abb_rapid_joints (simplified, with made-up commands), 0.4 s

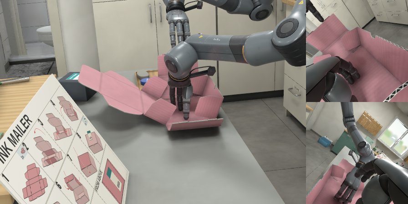R joints 6 35 -11 121 86 -81 -52, 441 -110 964, 0 33 -95, 4 94 33, 87, tips 17 -9 122, 28 95 125, 6 95 124, -17 95 121. L joints 30 41 -57 101 71 -53 -42, 458 36 799, 1 0 -100, 0 100 0, 57, tips 17 -9 124, 27 -84 125, 6 -82 124, -16 -84 121. Torso joints 727. Base. Camera 555 1355 1321, 0 -94 -35, -100 3 -7
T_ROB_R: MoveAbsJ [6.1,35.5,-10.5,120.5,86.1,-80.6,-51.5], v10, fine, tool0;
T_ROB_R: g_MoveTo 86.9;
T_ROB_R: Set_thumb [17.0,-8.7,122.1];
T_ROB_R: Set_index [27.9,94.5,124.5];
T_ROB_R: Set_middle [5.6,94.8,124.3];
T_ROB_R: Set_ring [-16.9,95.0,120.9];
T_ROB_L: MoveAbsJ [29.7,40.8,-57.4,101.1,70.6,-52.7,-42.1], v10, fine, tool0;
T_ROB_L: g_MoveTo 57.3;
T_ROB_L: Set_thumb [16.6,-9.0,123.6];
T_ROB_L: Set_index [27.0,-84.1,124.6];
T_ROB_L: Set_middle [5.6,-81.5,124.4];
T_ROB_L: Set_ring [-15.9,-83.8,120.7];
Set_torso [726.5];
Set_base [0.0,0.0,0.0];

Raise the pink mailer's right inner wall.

T_ROB_R: MoveAbsJ [7.2,39.7,-20.9,132.5,58.5,-82.8,-17.9], v150, fine, tool0;
T_ROB_R: g_MoveTo 80.0;
T_ROB_R: Set_thumb [16.8,-2.2,123.5];
T_ROB_R: Set_index [27.6,94.1,124.4];
T_ROB_R: Set_middle [5.6,94.2,124.3];
T_ROB_R: Set_ring [-16.8,95.2,120.9];
T_ROB_L: MoveAbsJ [29.4,40.0,-58.1,98.9,70.7,-52.1,-43.4], v30, fine, tool0;
T_ROB_L: g_MoveTo 42.4;
T_ROB_L: Set_thumb [16.6,-14.6,123.6];
T_ROB_L: Set_index [27.0,-81.9,124.8];
T_ROB_L: Set_middle [5.6,-81.7,125.0];
T_ROB_L: Set_ring [-16.0,-83.6,120.7];
Set_base [-0.1,0.0,0.0];
